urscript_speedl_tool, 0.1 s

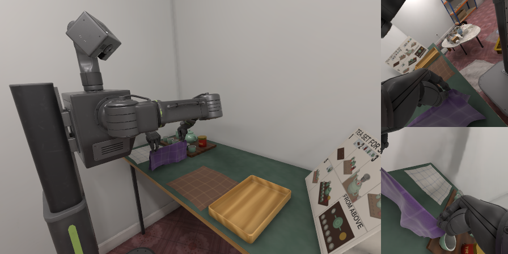R -68 356 999, 0 100 0, -66 0 75, 0, tips 16 35 103, 21 43 106, 5 38 105, -9 36 47, -18 35 42. L -223 356 868, 0 100 0, -66 0 75, 0, tips 12 -44 100, 21 -48 106, 2 -46 105, -9 -36 47, -18 -35 43. Base. Camera 483, -2 27 96, 100 6 0

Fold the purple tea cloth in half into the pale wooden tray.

speedl(in_tool([-0.040, -0.058, -0.078, 0.00, 0.00, 0.00]), a=5) # right
rq_move(255) # right
set_thumb([0.000, 0.000, 0.000]) # right
set_index([0.000, 0.000, 0.000]) # right
set_middle([0.000, 0.000, 0.000]) # right
set_ring([0.000, 0.000, 0.000]) # right
set_little([0.000, 0.000, 0.000]) # right
speedl(in_tool([-0.037, -0.053, -0.074, 0.00, 0.00, 0.00]), a=5) # left
rq_move(255) # left
set_thumb([0.000, 0.000, 0.000]) # left
set_index([0.000, 0.000, 0.000]) # left
set_middle([0.000, 0.000, 0.000]) # left
set_ring([0.000, 0.000, 0.000]) # left
set_little([0.000, 0.000, 0.000]) # left
set_base([0.000, 0.000, 0.00])
